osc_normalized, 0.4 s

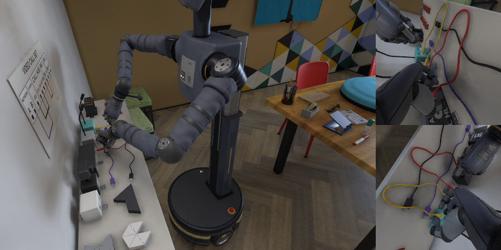R 461 -275 77, 36 -55 -75, 47 80 -37, 11, tips 17 28 107, 17 66 108, 7 44 74, -10 40 66, -21 39 59. L 541 -97 28, 58 -5 -81, 9 100 0, 8, tips 18 -31 106, 18 -64 108, 7 -44 68, -10 -42 59, -21 -39 54. Base. Camera 523 799 710, -37 -74 -57, -89 46 -2

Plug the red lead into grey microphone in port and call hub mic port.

[0.000, 0.000, 0.000, 0.000, 0.000, 0.000, 0.77, 0.000, 0.000, 0.000, 0.000, 0.000, 0.000, 0.000, 0.000, 0.000, 0.000, 0.000, 0.000, 0.000, 0.000, 0.000, 0.000, 0.000, 0.000, 0.000, 0.000, 0.000, 0.92, -0.002, -0.025, 0.000, 0.007, 0.031, 0.000, 0.002, 0.010, 0.026, 0.001, 0.006, 0.021, -0.005, 0.002, 0.021, 0.000, 0.000, 0.000]
